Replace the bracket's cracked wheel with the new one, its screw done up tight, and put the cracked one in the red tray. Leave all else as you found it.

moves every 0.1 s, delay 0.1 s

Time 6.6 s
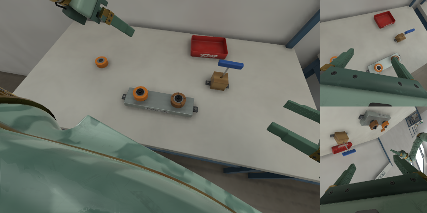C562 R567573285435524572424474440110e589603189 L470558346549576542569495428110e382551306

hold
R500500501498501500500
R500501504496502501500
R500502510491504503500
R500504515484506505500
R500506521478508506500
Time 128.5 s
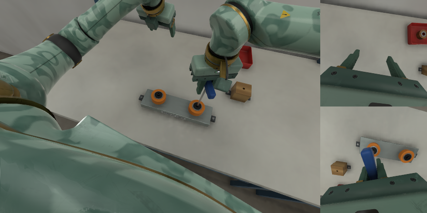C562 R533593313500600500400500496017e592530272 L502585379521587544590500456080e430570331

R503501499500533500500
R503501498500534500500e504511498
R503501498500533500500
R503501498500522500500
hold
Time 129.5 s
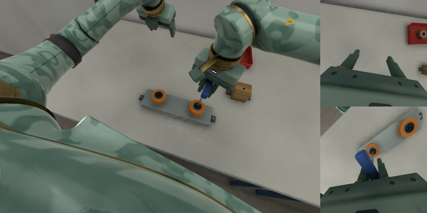C562 R534593312500600500423499564022e595535271 L502585379522587544590500456080e430570331

hold
R504500499499510500500
R504500498499515500500
R504501499500512500500
hold
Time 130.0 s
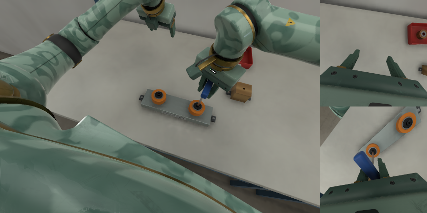C562 R534593312500600500432500573025e595536271 L502585379522587544590500456080e430570331

hold
R503500501500490499500
R502500502500476499500
R501500502500470500500
R499500501499471500500
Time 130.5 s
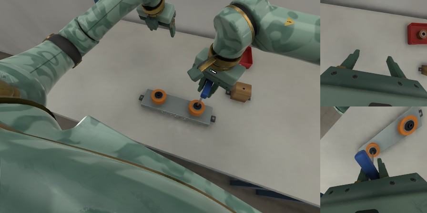C562 R534593312500600501421500561021e594535272 L502585379521587544590500456080e430570332

R499495500499482500500
R501489500
R508482502500505500500
R516481505500514500500
R528490510500524499500
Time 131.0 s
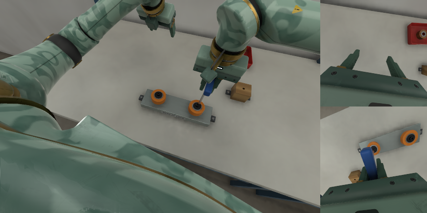C562 R535589313500600500408500540017e594530271 L502585379521587544590500456080e430570331

R538501514500532499500
R545506517499538499500
R548507518499541499500
R549507518500542498500
R548506518501541498500
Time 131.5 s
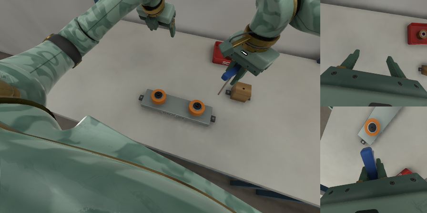C562 R556589321500600498449502586017e601532266 L501585379521587544590500456080e429570331

R546506518501539498500
R542506516500536499500
R535505513500530499500
R527504510501523498500
R516506506501514498500
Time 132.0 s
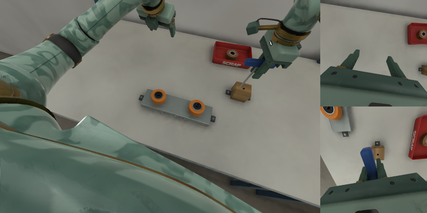C562 R578592330501600497513503599017e604535264 L501585379521587544590500456080e429570331

R506508502500506499500
R502505501
R500501500
hold
hold
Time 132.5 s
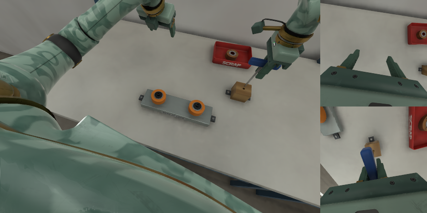C562 R585595333502600497531502595017e604537264 L501585379521587544590500456080e430570331

hold
R501502499
R502504499
R502504499
R502503498
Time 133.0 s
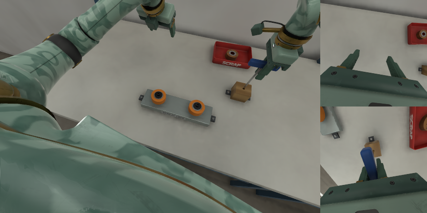C562 R585597332502600498531502595017e604538264 L502585379521587544590500456080e429570331

R501502498
hold
hold
R499500500
R499502500
R500505500
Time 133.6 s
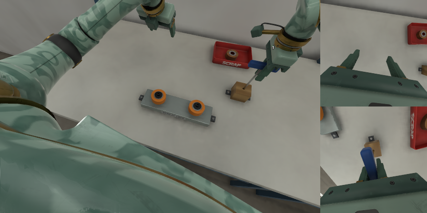C562 R585598332502600498531502595017e604539264 L502585379521587544590500456080e430570331

R500506499
R500504499
hold
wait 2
R499503500
R499508500
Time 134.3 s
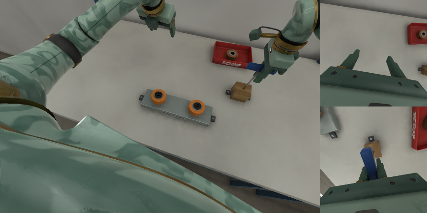C562 R586600332502600498531502595017e604540264 L502585379521587544590500456080e430570331

R500515499
R500519499
R500516500
R500510499
R500504499501500500500
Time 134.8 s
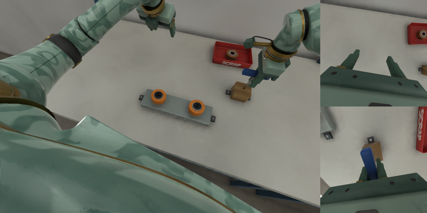C562 R585608332502600497531502595017e603545264 L501585379521587544590500456080e429570331

R500501499501500500522
hold
hold
hold
R500498500
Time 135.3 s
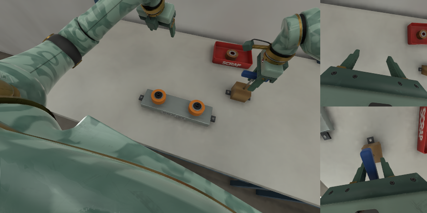C562 R586609332502600498531501595039e604546264 L502585379521587544590500456080e430570331

R500494500
R499488500
R499477499
R500466499500500500503e503484499
R501457497
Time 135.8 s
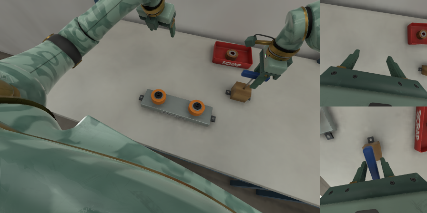C562 R585604332502600498531501595039e604542263 L501585379521587544590500456080e430570331

R503454493502500499523
R510466479508500497500
R517483463514500494519
R521492456516500493500
R520494455516500493504
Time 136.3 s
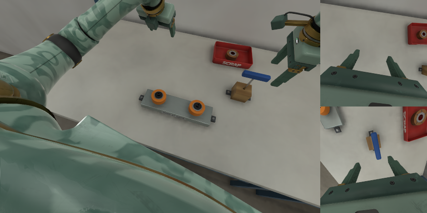C562 R589586326506600507531491595079e616534251 L502585378522587544590500456080e430570331

R517495461514500494500
R514496467512499495500
R510498476508499497500
R506498485504500498500
R502499494502500499500
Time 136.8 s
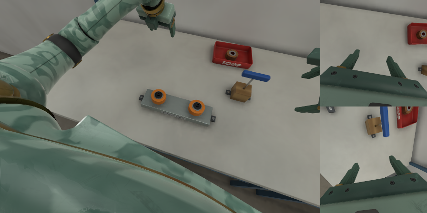C562 R599583304517592535527461588088e628536224 L501585379522587544590500456080e429570332

hold
R500500500
hold
hold
hold
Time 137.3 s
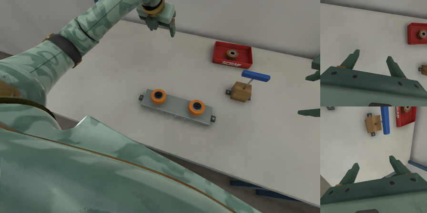C562 R599582302518591537527460587088e628537221 L501585379521587544590500456080e429570332

hold
hold
hold
hold
hold
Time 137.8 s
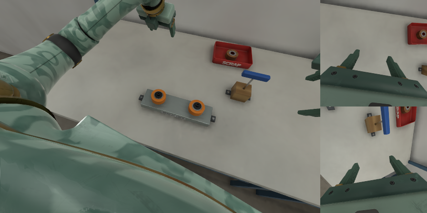C562 R599582303518591537527460587088e628537221 L501585379521587544590500456080e430570332

done
